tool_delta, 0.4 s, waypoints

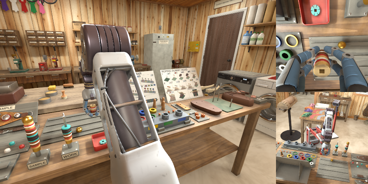R -251 354 671, 0 100 0, -92 0 -40, 10, tips 18 -13 146, 18 13 146, -18 13 146, -18 -13 146. Base. Camera 468, 0 33 95, 100 0 0

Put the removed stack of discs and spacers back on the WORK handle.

R528525417500500500490t500505498i500493497m500493497r500507498 B500500500
